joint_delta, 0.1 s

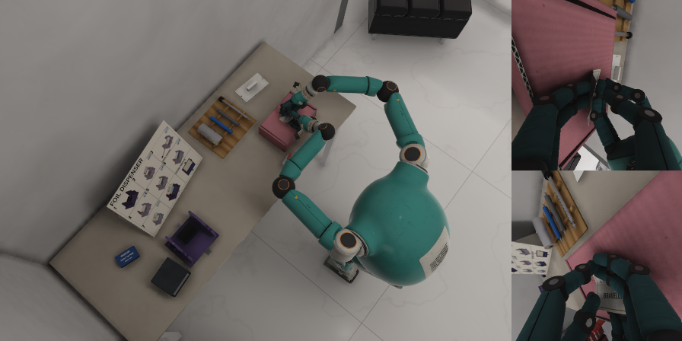R joints 99 63 -53 85 -84 59 -16, 675 -110 96, 36 57 -73, -39 -62 -68, 0, tips 0 -5 145, 12 3 145, -12 3 146. L joints 118 25 -73 92 -145 91 89, 626 -102 108, 81 -3 -59, 59 -2 81, 16, tips 0 17 146, 12 -16 147, -12 -16 146. Torso joints 342. Base. Camera 128 660 1981, 23 -24 -94, -76 -65 -2

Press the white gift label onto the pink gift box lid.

R496498499499501497499500t500502499i500503501m500499500 L499501501509500506504499t500500500m500501499
